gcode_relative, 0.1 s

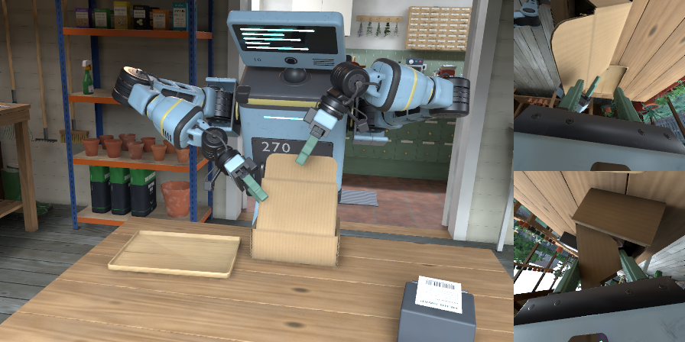R 508 -26 126, 40 72 -56, -81 0 -58, 67. L 530 65 248, 8 -46 -88, 99 -1 10, 56. Camera 1634 141 513, -95 -16 -26, -17 98 3

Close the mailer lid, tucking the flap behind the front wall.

T1 G91 G1 X0.0 Y0.0 Z0.0 A0.0 B0.0 C0.0 S63.0
T2 G91 G1 X-2.3 Y-0.9 Z-0.7
